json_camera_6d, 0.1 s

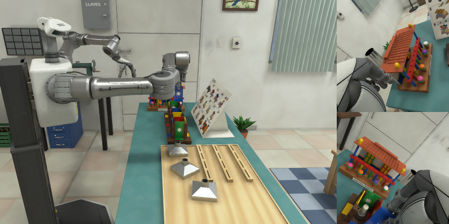R 63 -149 1475, -1 89 45, 6 -45 89, 0, tips 17 43 134, 26 57 136, 7 57 135, -11 46 60. L -284 -239 1676, -2 93 36, -76 22 -62, 104, tips 9 10 133, 25 -112 135, 6 -113 135, -11 -113 131. Base. Camera 649, 1 -93 -36
{"right": {"position": [0.063, -0.149, 1.475], "rotation": [-0.998, -0.037, 0.046, 0.057, -0.449, 0.892], "gripper": 0.000, "thumb": [0.017, 0.043, 0.134], "index": [0.026, 0.057, 0.136], "middle": [0.007, 0.057, 0.135], "ring": [-0.011, 0.046, 0.060]}, "left": {"position": [-0.284, -0.239, 1.676], "rotation": [0.655, 0.283, -0.701, -0.755, 0.224, -0.616], "gripper": 0.104, "thumb": [0.009, 0.010, 0.133], "index": [0.025, -0.112, 0.135], "middle": [0.006, -0.113, 0.135], "ring": [-0.011, -0.113, 0.131]}, "base": [0.000, 0.000, 0.000]}

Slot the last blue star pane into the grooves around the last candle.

{"right": {"position": [0.050, -0.165, 1.525], "rotation": [-0.998, 0.008, -0.059, -0.056, -0.455, 0.889], "gripper": 0.000, "thumb": [0.017, 0.058, 0.128], "index": [0.023, 0.048, 0.133], "middle": [0.006, 0.051, 0.132], "ring": [-0.011, 0.046, 0.060]}, "left": {"position": [-0.285, -0.239, 1.677], "rotation": [0.655, 0.282, -0.701, -0.756, 0.224, -0.615], "gripper": 0.104, "thumb": [0.009, 0.010, 0.133], "index": [0.025, -0.112, 0.135], "middle": [0.006, -0.113, 0.135], "ring": [-0.011, -0.113, 0.131]}, "base": [0.000, 0.000, 0.000]}
